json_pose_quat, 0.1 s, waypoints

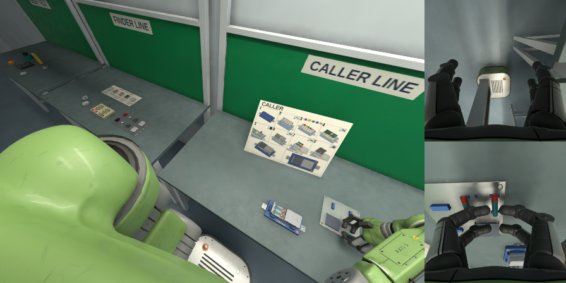R 470 -384 17, 0 24 -97, -100 1 0, 13, tips 18 -15 131, 18 14 131, -18 15 130, -18 -15 130. L 62 596 96, 0 0 -100, 99 -11 0, 126, tips 18 74 147, 18 -74 147, -18 -74 147, -18 74 147. Base. Camera 97 40 749, 53 33 -78, 52 -85 0
{"right": {"position": [0.470, -0.384, 0.017], "rotation": [0.086, -0.699, 0.705, 0.084], "gripper": 0.013, "thumb": [0.018, -0.015, 0.131], "index": [0.018, 0.014, 0.131], "middle": [-0.018, 0.015, 0.130], "ring": [-0.018, -0.015, 0.130]}, "left": {"position": [0.062, 0.596, 0.096], "rotation": [0.000, 0.743, 0.669, -0.001], "gripper": 0.126, "thumb": [0.018, 0.074, 0.147], "index": [0.018, -0.074, 0.147], "middle": [-0.018, -0.074, 0.147], "ring": [-0.018, 0.074, 0.147]}, "base": [0.000, 0.000, 0.000]}

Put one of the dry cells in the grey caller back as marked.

{"right": {"position": [0.470, -0.384, 0.013], "thumb": [0.018, -0.014, 0.131], "index": [0.018, 0.015, 0.130]}, "left": {"position": [0.061, 0.597, 0.096], "rotation": [0.001, 0.743, 0.669, -0.001]}, "base": [0.000, 0.001, 0.000]}
